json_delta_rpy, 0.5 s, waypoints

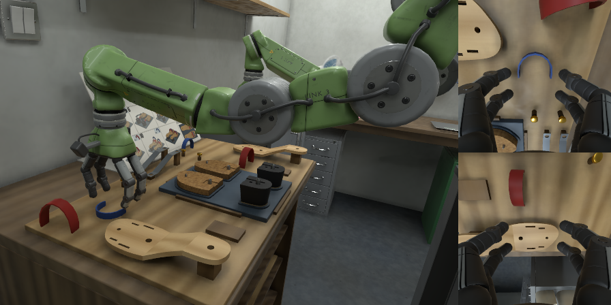R 480 -258 114, 0 0 -100, 100 0 0, 73, tips 19 -45 146, 18 44 146, -18 44 146, -18 -45 147. L 597 219 50, 0 -1 -100, 100 -1 0, 68, tips 19 42 147, 18 -42 147, -18 -42 147, -18 42 147. Base. Camera 155 671 365, 36 -87 -33, -91 -41 7

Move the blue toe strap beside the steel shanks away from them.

{"right": {"position": {"x": 0.5, "y": -0.6, "z": -0.4}, "rotation": {"roll": 0.7, "pitch": 0.4, "yaw": 0.2}, "grip": 0.57, "thumb": {"thumb_x": 0.1, "thumb_y": -0.2, "thumb_z": 0.0}, "index": {"index_x": 0.0, "index_y": 0.2, "index_z": -0.1}, "middle": {"middle_x": 0.0, "middle_y": 1.0, "middle_z": -0.1}, "ring": {"ring_x": 0.0, "ring_y": 0.2, "ring_z": 0.0}}, "left": {"position": {"x": 0.0, "y": 0.0, "z": -24.0}, "rotation": {"roll": 0.2, "pitch": 0.1, "yaw": -1.3}, "grip": 0.37, "thumb": {"thumb_x": 0.0, "thumb_y": -9.0, "thumb_z": -0.5}, "index": {"index_x": 0.0, "index_y": 10.1, "index_z": 0.0}, "middle": {"middle_x": 0.0, "middle_y": 10.1, "middle_z": 0.0}, "ring": {"ring_x": 0.0, "ring_y": -10.1, "ring_z": 0.0}}, "base": {"forward": -0.4, "left": -0.2, "turn_left": 0.0}}
